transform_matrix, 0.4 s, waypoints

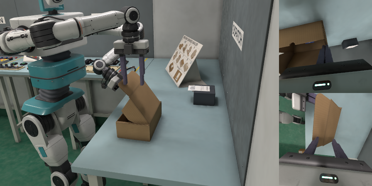R 527 -77 239, 1 0 -100, 98 20 1, 60. L 478 82 98, 82 13 -56, -14 99 3, 2. Base. Camera 970 -876 564, -43 82 -38, 89 45 -5
right matrix: -0.202 0.979 0.009 0.527 0.979 0.202 -0.004 -0.077 -0.005 0.008 -1.000 0.239; gripper: 0.060
left matrix: -0.555 -0.140 0.820 0.478 -0.053 0.990 0.132 0.082 -0.830 0.030 -0.556 0.098; gripper: 0.002
base: 0.000 0.000 0.000

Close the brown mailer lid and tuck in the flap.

right matrix: -0.203 0.979 0.000 0.512 0.979 0.203 -0.002 -0.081 -0.002 -0.001 -1.000 0.202
left matrix: -0.564 -0.141 0.814 0.479 -0.054 0.989 0.134 0.082 -0.824 0.032 -0.565 0.098; gripper: 0.000
